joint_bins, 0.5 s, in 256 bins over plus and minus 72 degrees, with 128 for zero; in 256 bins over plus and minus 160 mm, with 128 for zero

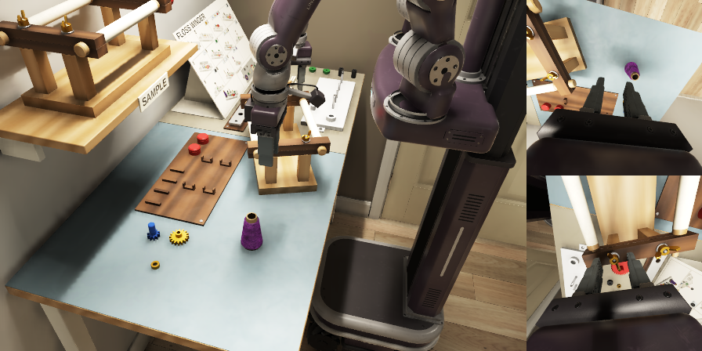R joints -25 13 38 100 -1 29 94, 374 -44 156, 1 0 -100, 93 36 1, 45. L joints 30 16 16 118 0 30 -30, 338 349 199, 0 0 -100, 0 100 0, 36. Torso joints 734. Base. Camera 177 1026 700, 19 -76 -63, -97 -26 1

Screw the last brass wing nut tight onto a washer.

128 128 128 128 129 128 133 24 128 128 128 128 128 128 128 97 128 128 128 128
